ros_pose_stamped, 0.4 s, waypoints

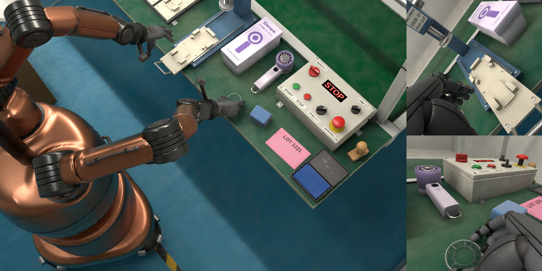R 606 -222 12, 56 36 -74, 56 -83 2, 29, tips 13 10 104, 13 67 105, 5 37 63, -8 34 55. L 518 45 110, 0 0 -100, -100 0 0, 81, tips 13 10 103, 18 -89 104, 3 -89 105, -11 -90 102. Camera 112 -803 1513, 21 34 -92, 77 -64 -6
right_pose: {position: {x: 0.6056, y: -0.2222, z: 0.0117}, orientation: {x: -0.892, y: -0.276, z: -0.345, w: 0.097}}
right_gripper: {position: 0.0288}
right_thumb: {thumb_x: 0.0134, thumb_y: 0.0102, thumb_z: 0.1044}
right_index: {index_x: 0.0127, index_y: 0.0665, index_z: 0.1053}
right_middle: {middle_x: 0.0052, middle_y: 0.0366, middle_z: 0.0629}
right_ring: {ring_x: -0.0083, ring_y: 0.0339, ring_z: 0.0552}
left_pose: {position: {x: 0.5181, y: 0.0450, z: 0.1095}, orientation: {x: 0.707, y: -0.707, z: 0.000, w: 0.000}}
left_gripper: {position: 0.0806}
left_thumb: {thumb_x: 0.0126, thumb_y: 0.0103, thumb_z: 0.1033}
left_index: {index_x: 0.0178, index_y: -0.0890, index_z: 0.1043}
left_middle: {middle_x: 0.0034, middle_y: -0.0895, middle_z: 0.1053}
left_ring: {ring_x: -0.0106, ring_y: -0.0901, ring_z: 0.1021}

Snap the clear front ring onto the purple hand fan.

right_pose: {position: {x: 0.6056, y: -0.2221, z: 0.0113}, orientation: {x: -0.892, y: -0.276, z: -0.345, w: 0.097}}
right_gripper: {position: 0.0063}
right_thumb: {thumb_x: 0.0134, thumb_y: 0.0196, thumb_z: 0.1035}
right_index: {index_x: 0.0137, index_y: 0.0577, index_z: 0.1046}
right_middle: {middle_x: 0.0052, middle_y: 0.0367, middle_z: 0.0582}
right_ring: {ring_x: -0.0083, ring_y: 0.0339, ring_z: 0.0518}
left_pose: {position: {x: 0.5182, y: 0.0449, z: 0.1095}, orientation: {x: 0.707, y: -0.707, z: 0.000, w: 0.000}}
